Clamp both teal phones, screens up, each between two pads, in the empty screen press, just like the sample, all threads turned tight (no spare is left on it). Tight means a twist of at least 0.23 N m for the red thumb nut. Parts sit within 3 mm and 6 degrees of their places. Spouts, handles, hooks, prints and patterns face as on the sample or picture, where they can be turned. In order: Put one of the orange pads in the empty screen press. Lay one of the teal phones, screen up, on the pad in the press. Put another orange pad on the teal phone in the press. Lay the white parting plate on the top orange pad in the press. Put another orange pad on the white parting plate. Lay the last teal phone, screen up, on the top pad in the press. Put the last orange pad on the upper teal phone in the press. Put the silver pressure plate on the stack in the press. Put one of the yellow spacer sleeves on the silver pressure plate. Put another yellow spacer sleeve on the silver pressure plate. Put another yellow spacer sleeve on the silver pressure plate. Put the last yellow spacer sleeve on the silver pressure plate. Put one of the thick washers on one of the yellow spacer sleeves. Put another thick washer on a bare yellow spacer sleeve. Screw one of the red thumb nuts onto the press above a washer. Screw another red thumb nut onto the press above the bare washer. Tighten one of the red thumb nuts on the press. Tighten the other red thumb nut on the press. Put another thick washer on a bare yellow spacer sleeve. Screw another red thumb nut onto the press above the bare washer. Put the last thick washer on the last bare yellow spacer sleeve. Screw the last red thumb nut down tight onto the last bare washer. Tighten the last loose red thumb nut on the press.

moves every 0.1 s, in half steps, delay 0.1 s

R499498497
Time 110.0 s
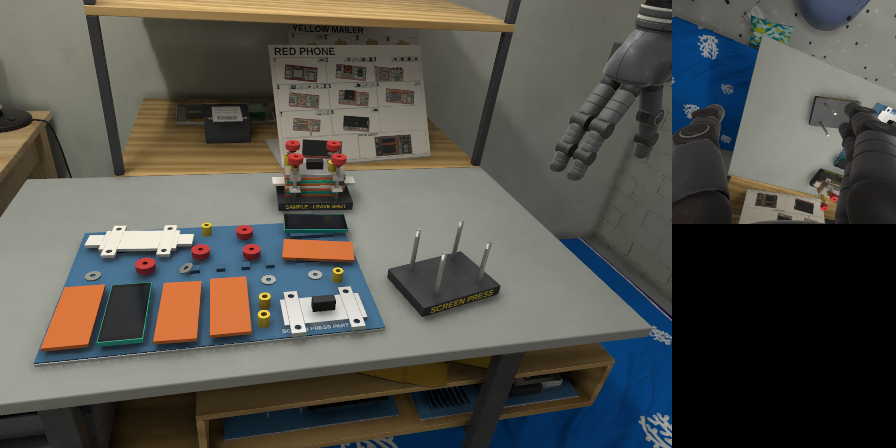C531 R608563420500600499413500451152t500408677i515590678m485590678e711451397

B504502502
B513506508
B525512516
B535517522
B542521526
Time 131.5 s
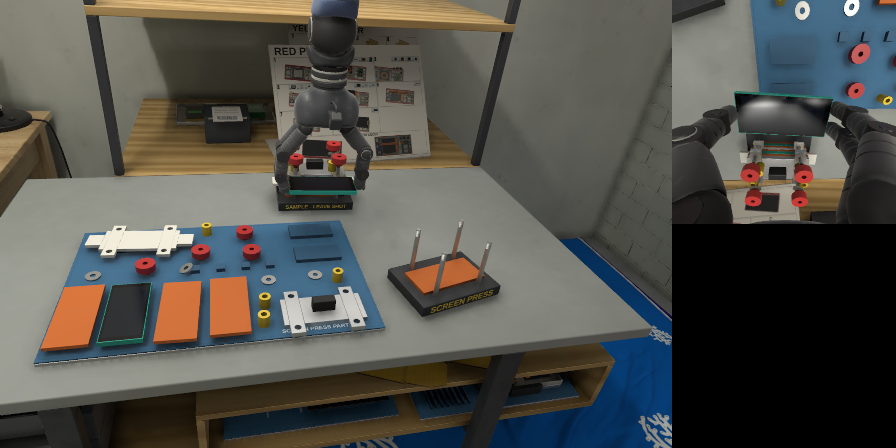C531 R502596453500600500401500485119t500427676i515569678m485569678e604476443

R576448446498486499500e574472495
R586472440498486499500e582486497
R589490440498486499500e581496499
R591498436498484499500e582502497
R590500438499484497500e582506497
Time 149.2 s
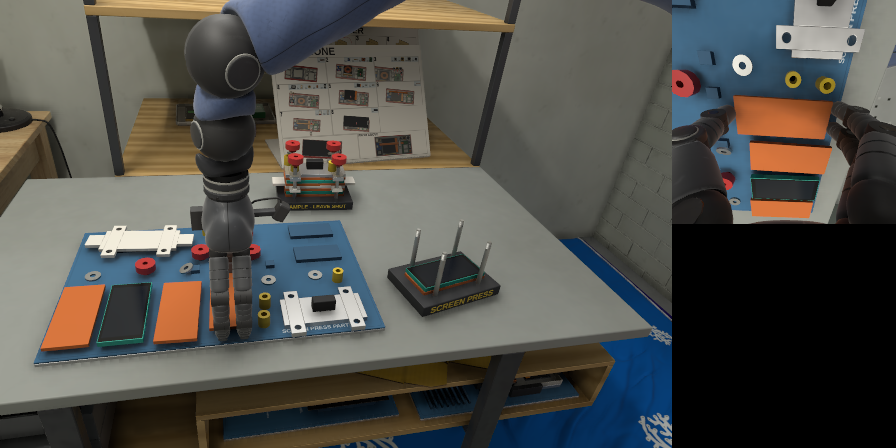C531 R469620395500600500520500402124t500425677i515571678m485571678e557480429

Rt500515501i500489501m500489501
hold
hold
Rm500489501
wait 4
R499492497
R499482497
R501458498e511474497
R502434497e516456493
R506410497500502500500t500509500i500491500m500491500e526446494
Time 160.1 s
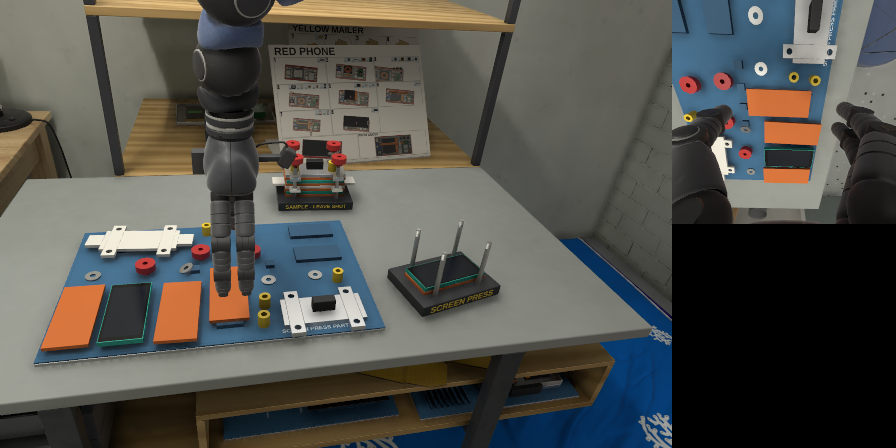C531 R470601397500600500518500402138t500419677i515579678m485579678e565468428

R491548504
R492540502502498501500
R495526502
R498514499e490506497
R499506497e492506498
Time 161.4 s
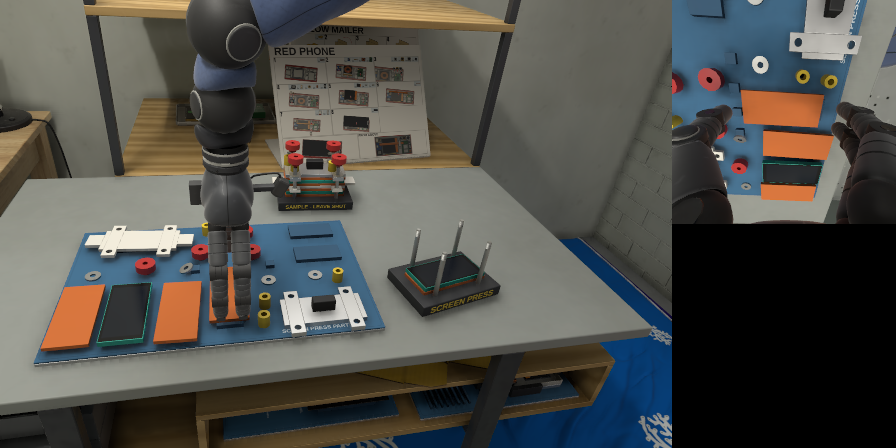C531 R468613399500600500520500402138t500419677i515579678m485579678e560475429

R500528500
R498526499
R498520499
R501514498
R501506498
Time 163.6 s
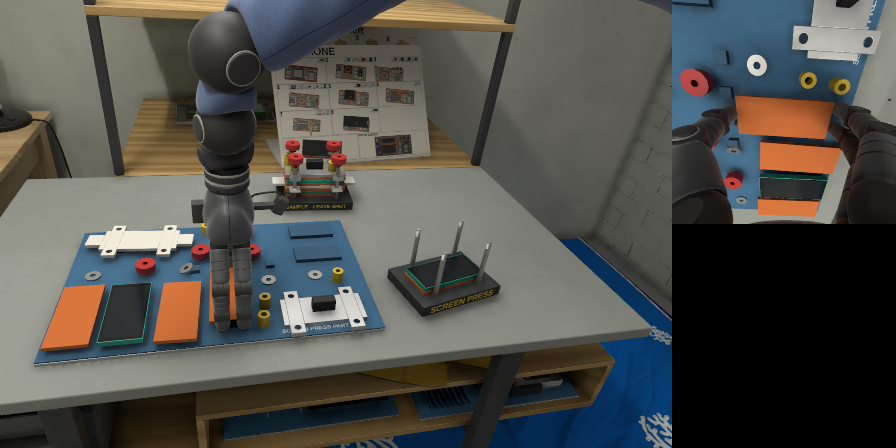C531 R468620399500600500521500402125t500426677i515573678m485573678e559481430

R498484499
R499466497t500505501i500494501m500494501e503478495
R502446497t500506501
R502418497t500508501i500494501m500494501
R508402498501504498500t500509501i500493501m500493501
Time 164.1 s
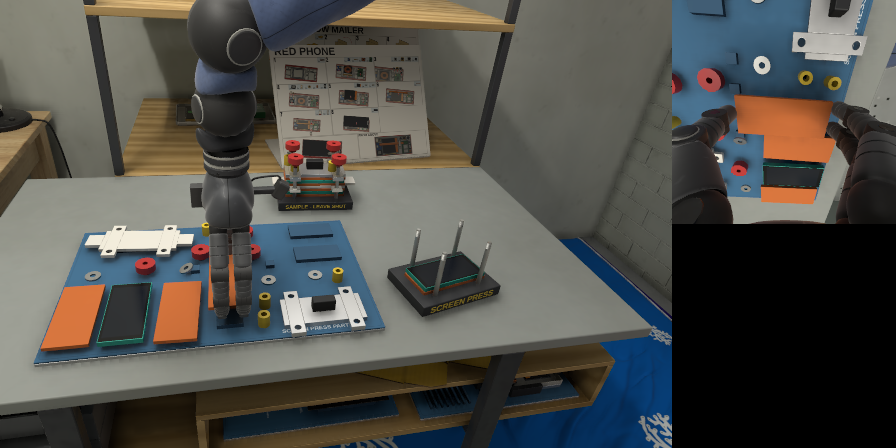C531 R469612399499600500521500402124t500425677i515572678m485571678e560476429

R522398501501514498500e541442496
R541406505498526499500t500510501i500492501m500492501e558448503
R568424510498534499500t500511501i500491501m500491501
R587446516498540499500
R598472518498542499500t500513501i500489501m500489501
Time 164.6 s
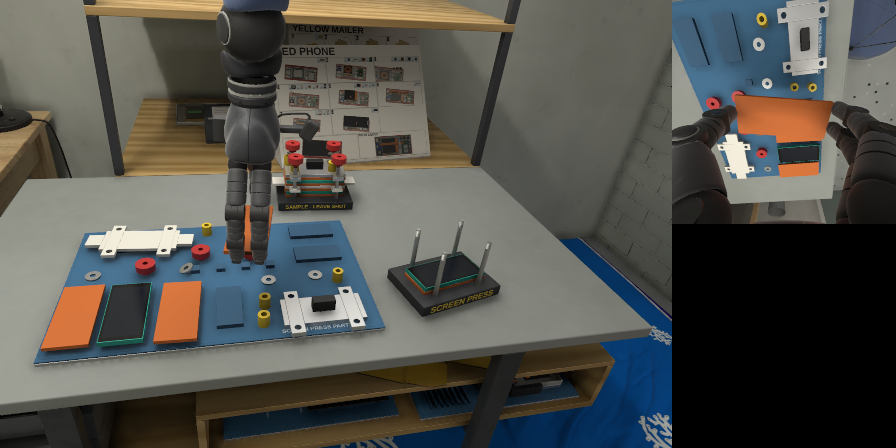C531 R479589401499600500501500400115t500430678i515568679m485568679e574462430

R604488519501546498500t500508500i500492500m500492500e598502529
R605498517501546498500t500495499i500501499m500501499e596506526
R585498511499540497500t500496499i500498499m500498499e580508521
R545498505t500500499i500498499m500497499
Rt500505499
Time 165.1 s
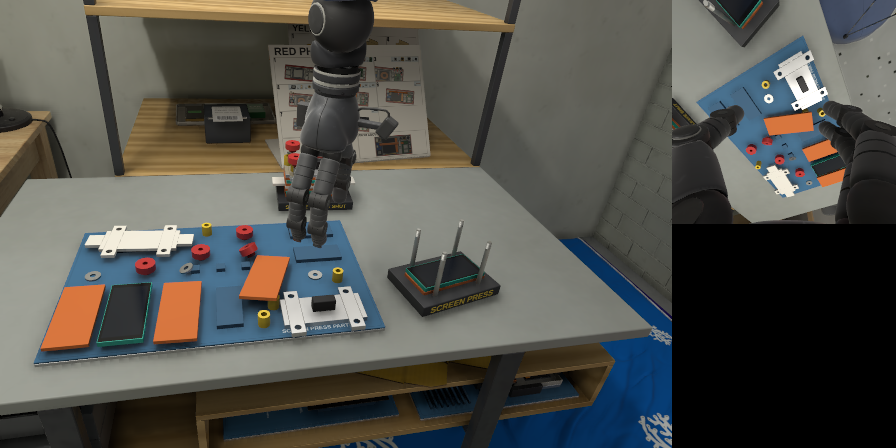C531 R504587406499600500464500407103t500434677i515560678m485560678e599462437

Rt500506500i500496500m500495500
Rt500505500i500495500m500495500
Ri500495500m500495500
Rt500503500i500495500m500495500
Ri500495500m500495500
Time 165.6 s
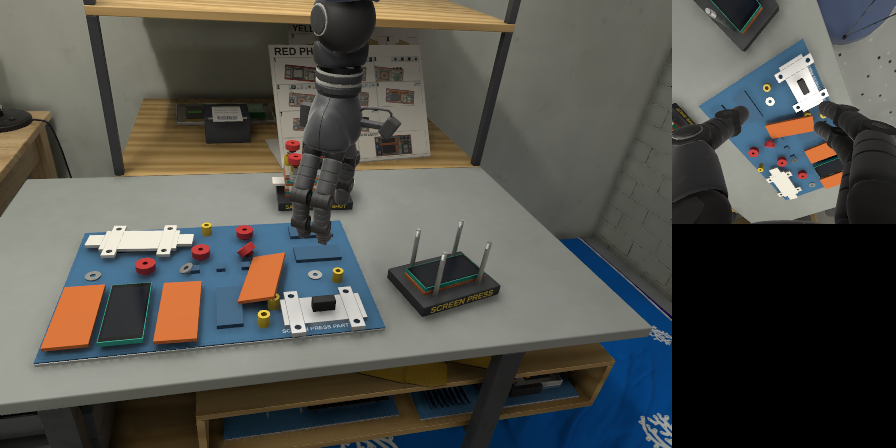C531 R504587406500600500464500407089t500442677i515554678m485553678e600462437

Rt500503500i500495500m500495500
Rt500503500i500495500m500495500
Rt500504500i500495500m500495500
Rt500498500i500507500m500508500
Rt500488500i500517500m500518500
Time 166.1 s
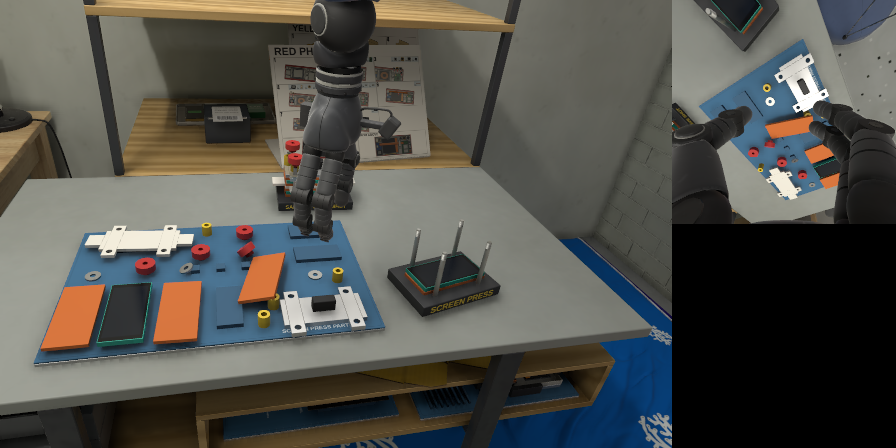C531 R504587406500600500464500407078t500446677i515547678m485546678e600462437

Rt500479500i500525500m500526500
Rt500480500i500525500m500525500
Rt500484499
Rt500490499
hold
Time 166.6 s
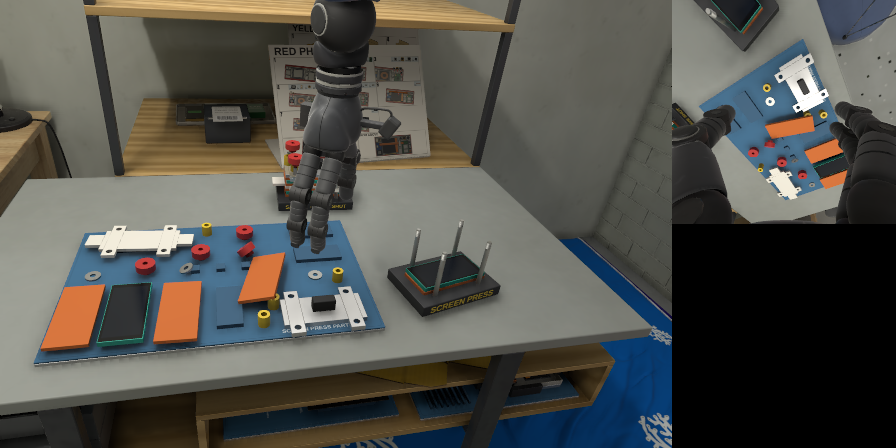C531 R504587406500600500464500407135t500421677i515578679m485578679e600462437

Rt500498500
Rt500501500
Rt500501500
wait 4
R497502498500490500500t500501500i500500499
R492506498500476500500
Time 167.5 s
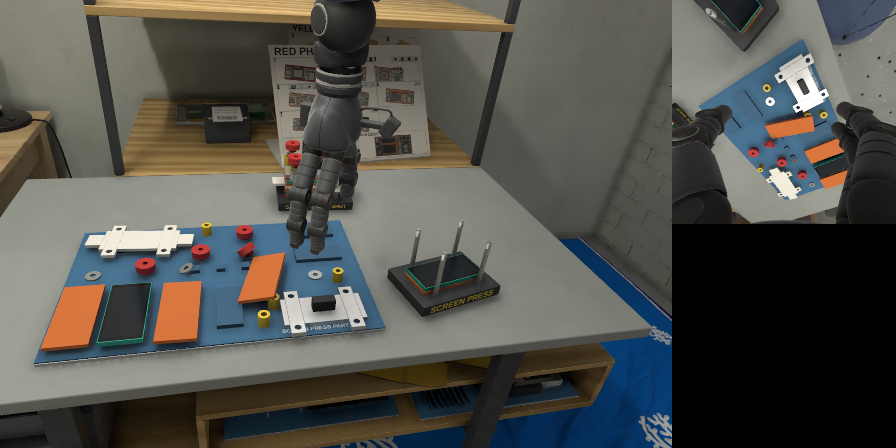C531 R504587406500600500465500406138t500419676i515579679m485579679e600462437

R485512498500456500500
R479516500502436501500e477500496
R477518501502422501500e474494493
R478516499502416501500
R479516500500414504500
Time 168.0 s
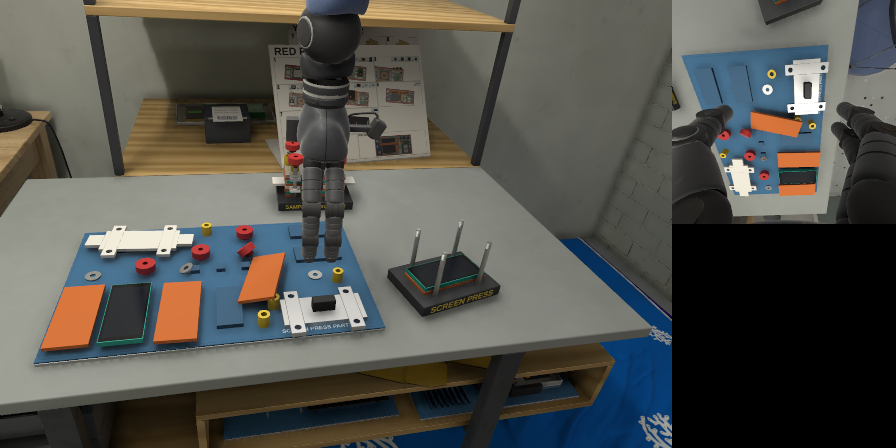C531 R500592406500600500516500401137t500420677i515579678m485579679e595461436

R483516502497412510500e510510506
R485516503496412511500e518510508
R483514502493412512500e514512508
R481514501492414510500e503512506
R481514501492414507500e492508502
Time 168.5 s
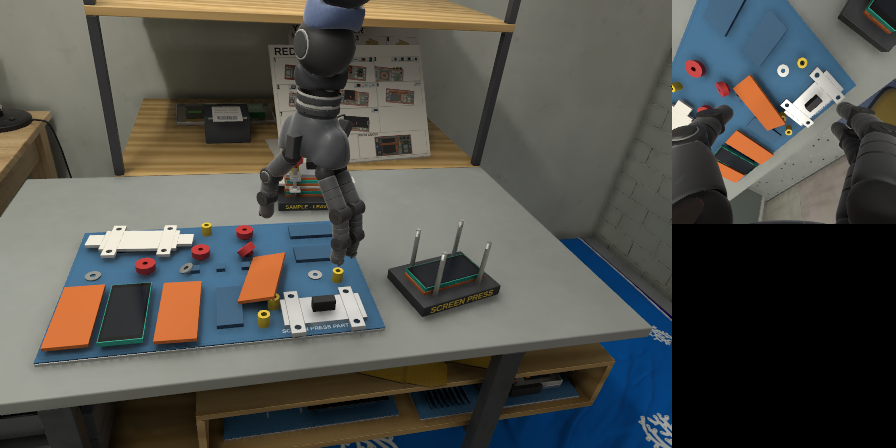C531 R495596407494600493582501443137t500420677i515579678m485579679e595462436

R479514500490412506500e479506497
R480514503489412503500e464504494
R481514501489412503500e449496485
R479514500488414500500
R479514500489412499500
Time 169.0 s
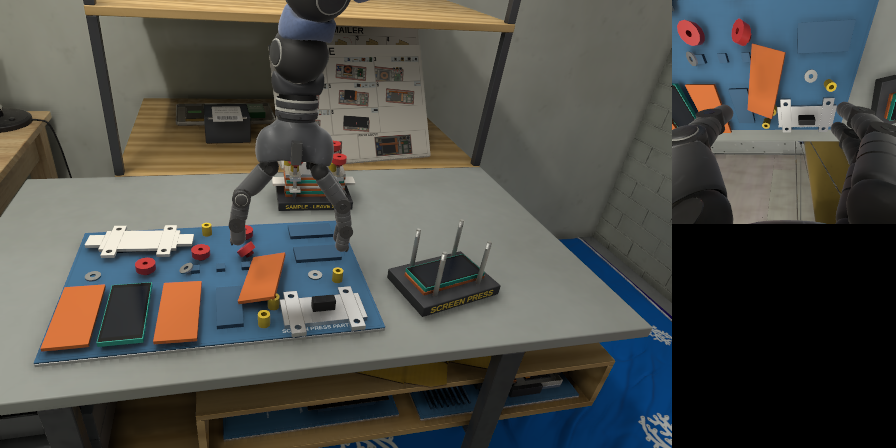C531 R490601408501598480598503519137t500420677i515579678m485579679e587462434

R477514501490412497500
R478516499491412495500e388476442
R476516498496414495500e383478435
R476516498499418497500e404504451
R479518497501422498500e429532476
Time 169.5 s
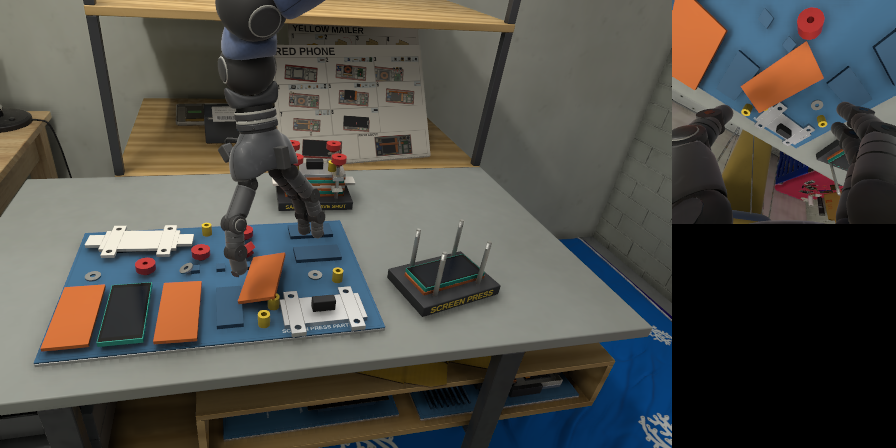C531 R484605409521596481556504583137t500420677i515579678m485579679e562456422

R484516500501436498500e451544493
R484510500500450500500e461530492
R489510496500466500500e468514487
R491504495503480499500e476504486
R495500497503490499500e486504492
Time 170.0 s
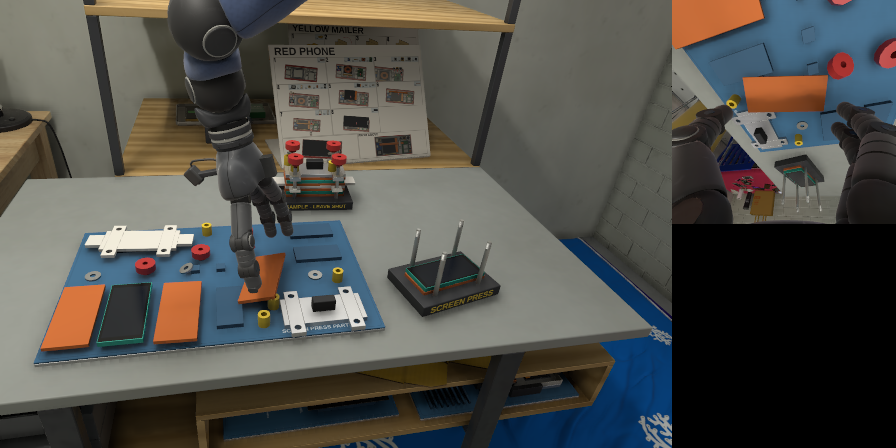C531 R481609409527596492512505599137t500420677i515579678m485579679e550462418

hold
hold
hold
hold
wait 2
R499506497
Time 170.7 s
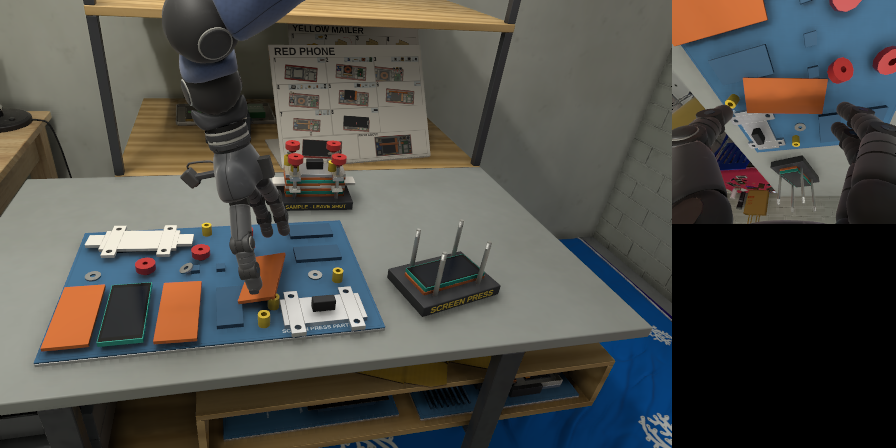C531 R480609409528596493509504600137t500420677i515579678m485579679e548462416

R499516497
R501524498502498501500
R501526498
R501524498503500502500
R501520498
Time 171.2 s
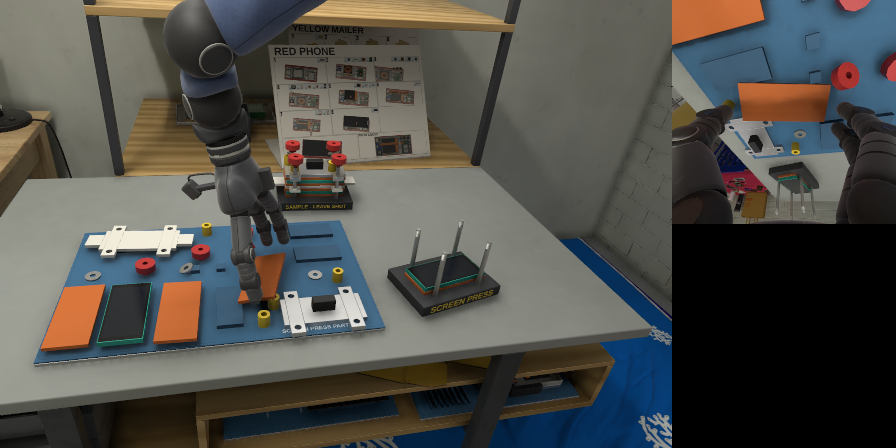C531 R480615409527596494508504600137t500420677i515579678m485579679e547465417

R501514498
R498510499
R499510497
R499508497
R501504498
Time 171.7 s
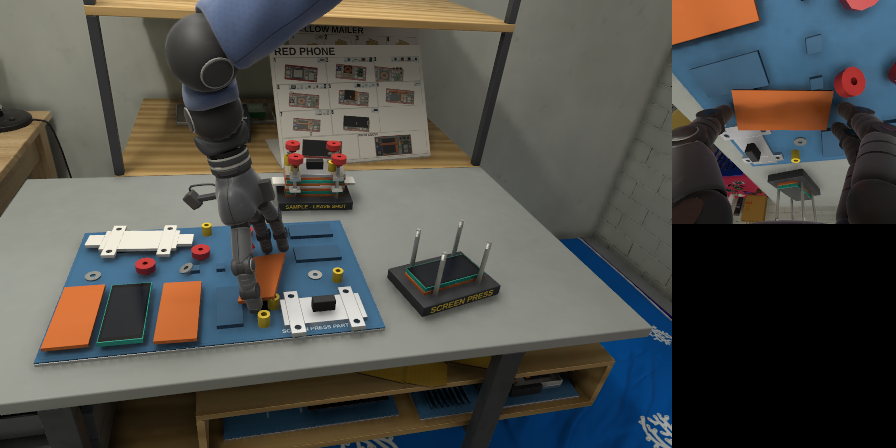C531 R480619409527596495509503600137t500420677i515579678m485579679e546468418

hold
hold
hold
Rt500505500i500494500m500496499
hold
Ri500494500m500496500
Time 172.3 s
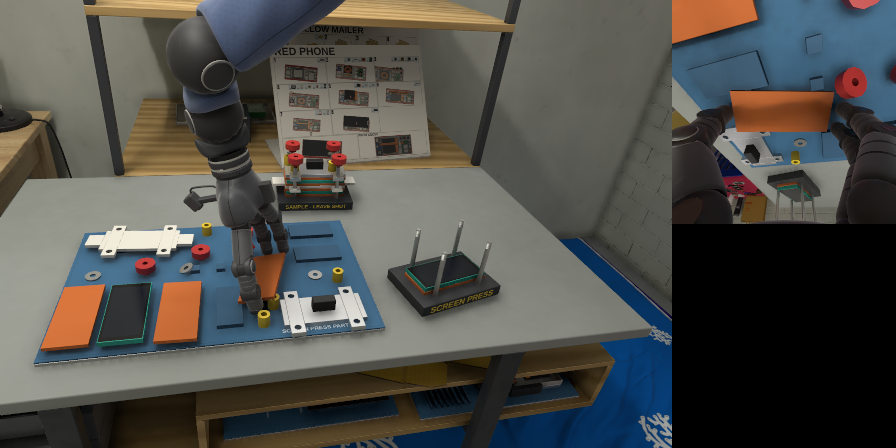C531 R480620410527596495509503600131t500423677i515576678m485577678e546468418

Rt500502500i500494500m500495500
Ri500494500m500494500
Rt500497500i500499500m500499500
Rt500504501i500497501m500498501
Rt500510502i500494501m500495501
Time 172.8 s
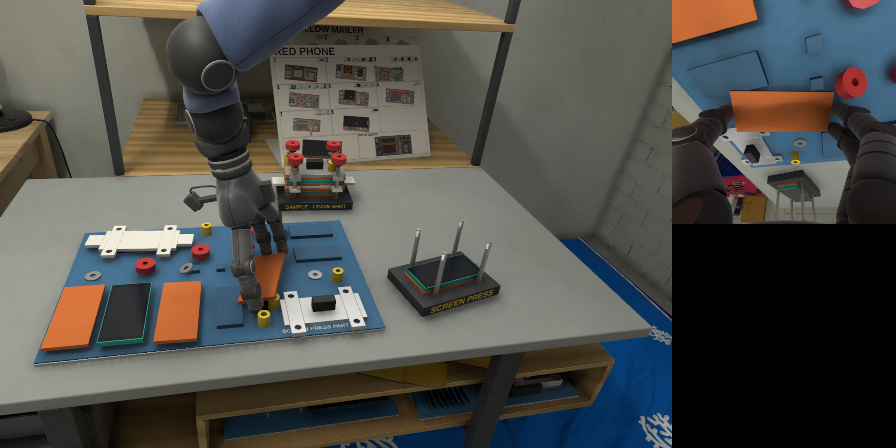C531 R480620410527596495509503600127t500422676i515571677m485573678e546468418

Rt500514502i500489502m500490502
Rt500512502
Rt500513501i500487501m500488501
R500498496
hold
Rm500490501
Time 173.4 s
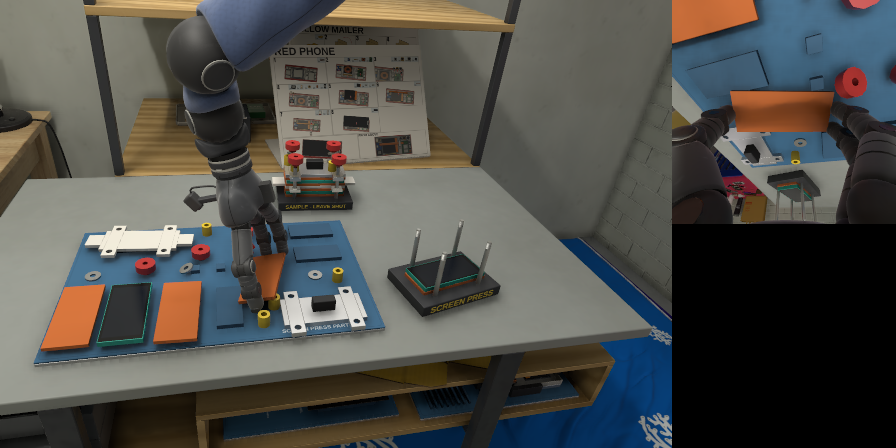C531 R480619409527596495509502600123t500425677i515570678m485571678e546468418

R499498497
R499494497
R499488497
R499470497
R501448498
R504422497501502503500
R508400498502504508500
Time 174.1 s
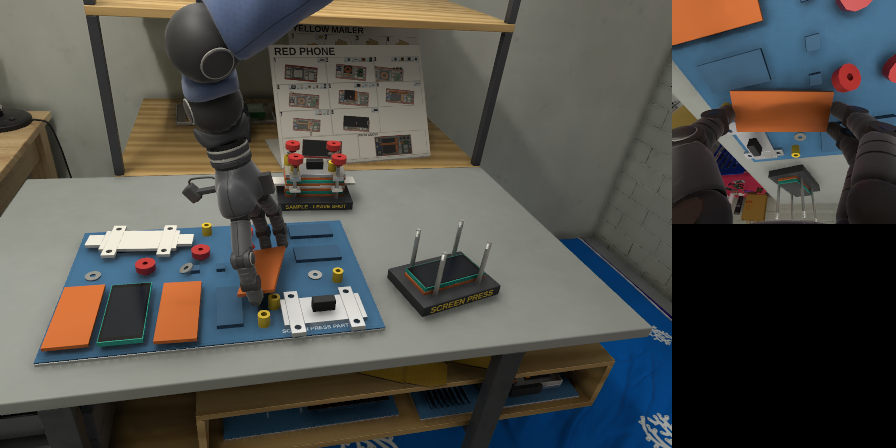C531 R480614409527596495509503600123t500425676i515569678m485571678e548464417

R526392498501514510500
R553400504501526510500e601444524
R577424506501534510500e622460536
R596452508502540508500e635480545
R610474509502546508500e642500549
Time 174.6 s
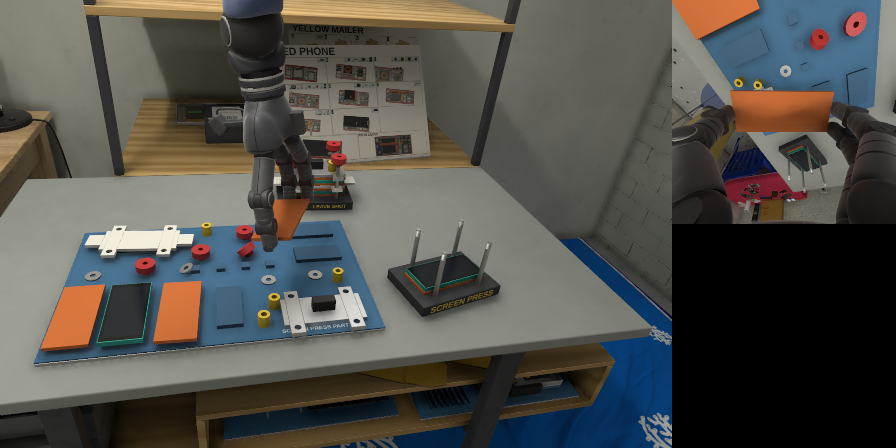C531 R490590410517598494525501597123t500425676i515569678m485571678e572449422

R614488509504548509500e647510548
R615496507505550507500e645516540
R615500507506550506500e643520531
R615500507506550506500e640520521
R615502507508548507500e639522513
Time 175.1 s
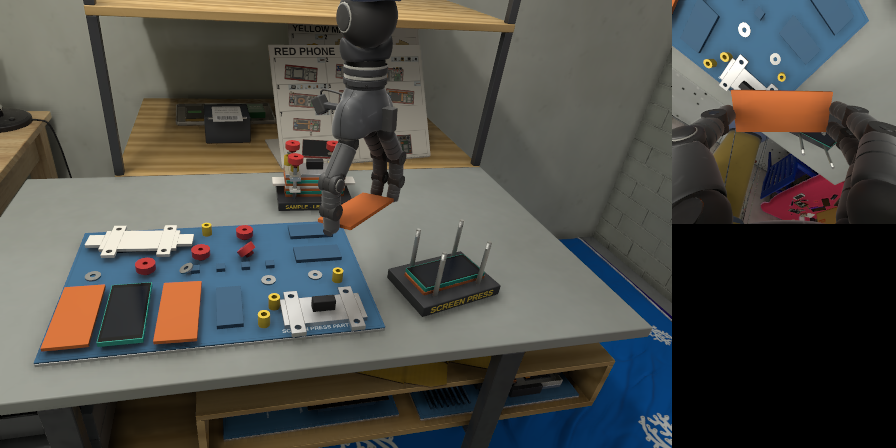C531 R519587413506600494563501577123t500425676i515569678m485571678e610450432

R611506507509544505500e631524507
R606510507508538502500e620526503
R595512507506532501500e609542506
R575510505504524500500e594558511
R554508502503516499500e569550508
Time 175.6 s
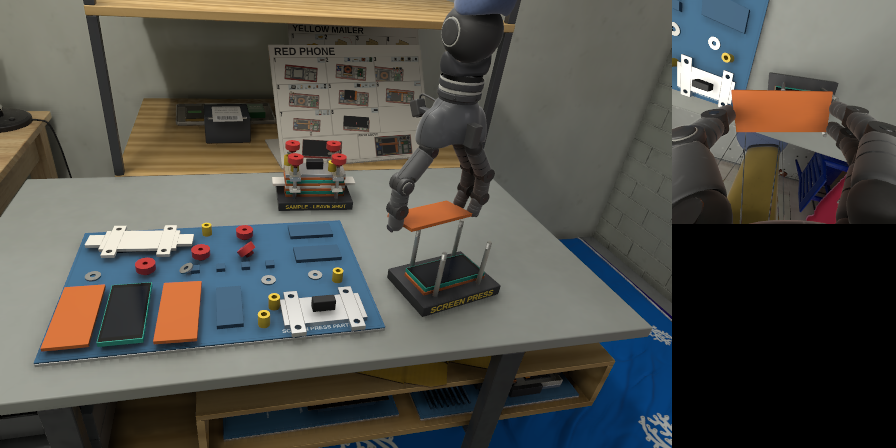C531 R548590415499600499588501548123t500425676i515569678m485571678e644457434

R534506501501508498500e540526502
R514500499499504497500
R506498497
hold
hold
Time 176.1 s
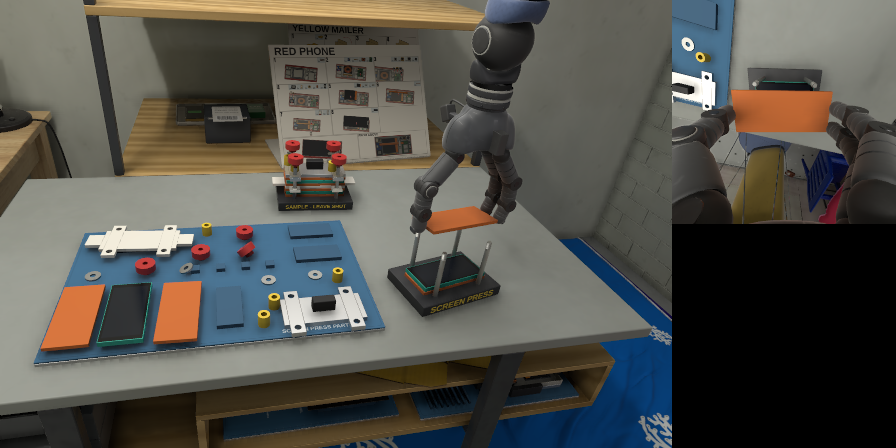C531 R556591416500600500592500540123t500425676i515569678m485571678e654463434

hold
hold
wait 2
R500508496
R503520495
R503536495e506544517
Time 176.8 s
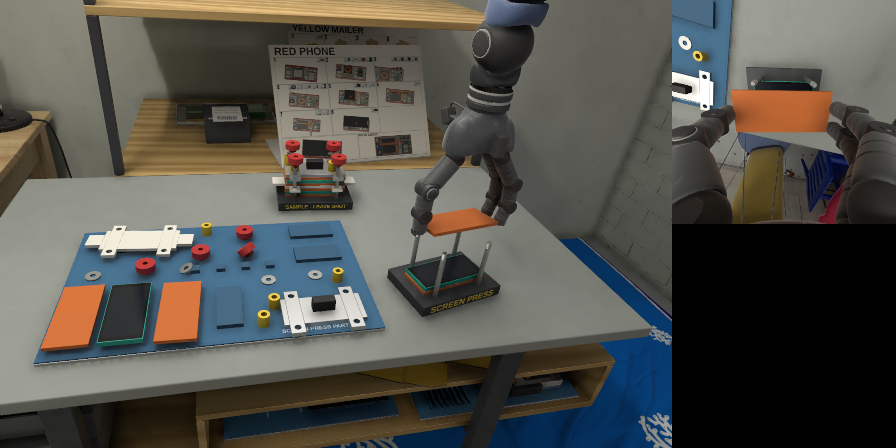C531 R557593416500600500591500540123t500425676i515569678m485571678e654463435

R500548496e507562524
R500556496e501562523
R499554497502500501500e495546518
R499552497e492536514
R500548496
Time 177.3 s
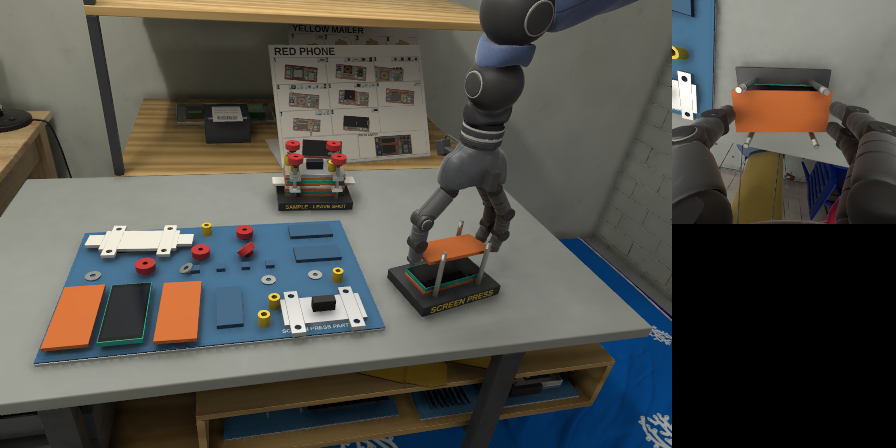C531 R557607416500600500591500541123t500425676i515569678m485571678e652475440

R500538496
R499526497e509540509
R499516497e516542509
R499510497e512538507
hold
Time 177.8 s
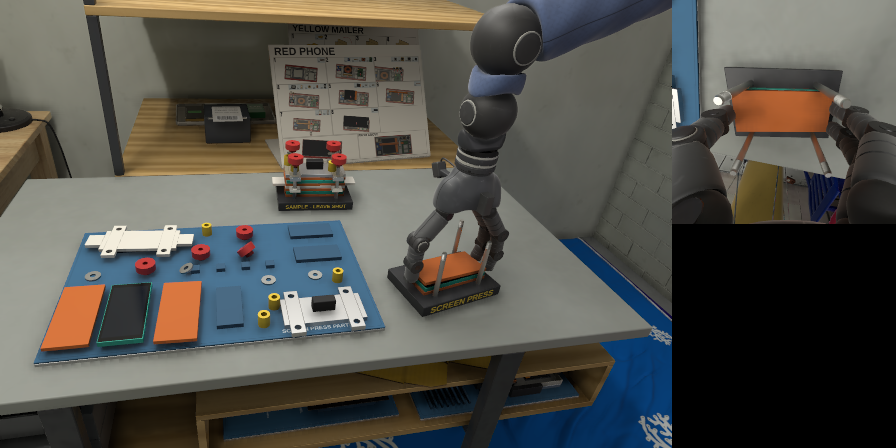C531 R557615416500600500591500540123t500425676i515569678m485571678e651483442

R499500497
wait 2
R499498497t500507502i500495501m500495501
R499496497t500501500i500500501m500500501
Rt500499500i500502500m500502500
R499494497t500497500i500502500m500503500
R499492497t500496500i500503500m500503500
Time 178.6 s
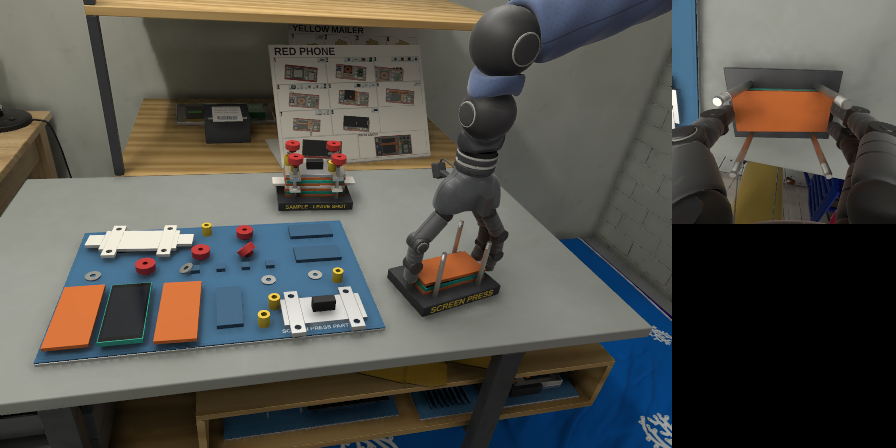C531 R557615416500600500591500540126t500424676i515571678m485573679e651485443

R499488497t500496500i500507500m500505500
R500482496t500499500i500506500m500503500
R500474496i500503500
R501476498
R500484500t500501500
